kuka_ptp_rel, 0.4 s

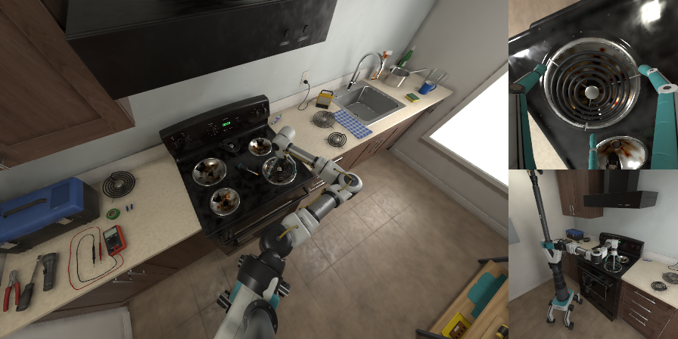R joints 95 119 -92 112 89 -92 -17, 204 -700 38, -1 1 -100, 99 17 -1, 175, tips 0 -105 195, 89 52 196, -93 53 192. Torso joints 363. Base. Head -60 56. Camera 34 -75 961, 28 -48 -83, -87 -50 0

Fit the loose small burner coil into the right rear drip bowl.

PTP_REL {A1 0.41, A2 -0.55, A3 4.25, A4 -0.59, A5 1.57, A6 -4.37, A7 0.00}
SET_thumb({thumb_x 0.0, thumb_y 2.4, thumb_z 0.3})
SET_middle({middle_x 3.8, middle_y -2.5, middle_z 3.8})
SET_base({forward 0.0, left -0.4, turn_left 0.01})
